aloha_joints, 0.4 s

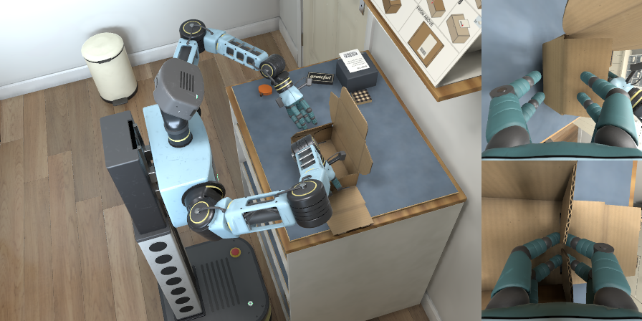R joints 115 25 -122 114 -101 67 -4, 475 -93 33, 38 -12 -92, 3 -99 14, 0, tips 19 -7 128, 19 6 126, -19 8 128, -19 -5 126. L joints 105 72 -108 122 -73 42 -39, 465 138 106, 31 -63 -71, 3 -74 67, 56, tips 18 35 132, 19 -38 132, -19 -35 131, -19 33 131. Torso joints 622. Base. Camera 70 -973 1422, 9 61 -78, 96 -26 -10
[1.836, 1.250, -1.888, 2.131, -1.271, 0.726, -0.685, 0.50, 0.018, 0.035, 0.132, 0.019, -0.038, 0.132, -0.019, -0.035, 0.131, -0.019, 0.033, 0.131, 2.010, 0.442, -2.133, 1.984, -1.762, 1.178, -0.072, 0.00, 0.019, -0.007, 0.128, 0.019, 0.006, 0.126, -0.019, 0.008, 0.128, -0.019, -0.005, 0.126, 0.622, 0.000, 0.000, 0.000]

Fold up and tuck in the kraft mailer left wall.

[1.871, 1.114, -1.954, 2.153, -1.595, 0.641, -0.345, 0.32, 0.018, 0.023, 0.130, 0.019, -0.021, 0.130, -0.019, -0.019, 0.129, -0.019, 0.018, 0.129, 1.989, 0.435, -2.148, 1.971, -1.776, 1.163, -0.068, 0.00, 0.019, 0.007, 0.120, 0.019, -0.014, 0.114, -0.019, -0.016, 0.114, -0.019, 0.014, 0.115, 0.621, 0.000, 0.000, 0.000]
